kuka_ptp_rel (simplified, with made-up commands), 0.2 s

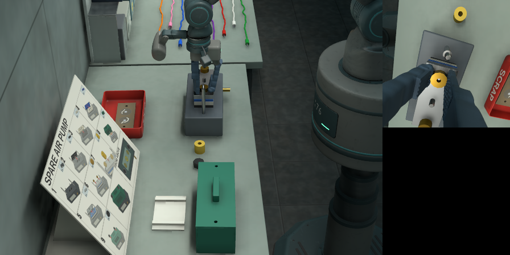R joints 13 31 114 1 34 96, 508 -113 131, 0 1 -100, 94 -34 0, 23. Torso joints 264. Camera 965 1348 1146, -22 -77 -60, -95 30 -2

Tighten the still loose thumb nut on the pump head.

PTP_REL {A1 0.55, A2 -0.27, A3 0.55, A4 -0.11, A5 -0.44, A6 24.56}
GRIP(0.0)
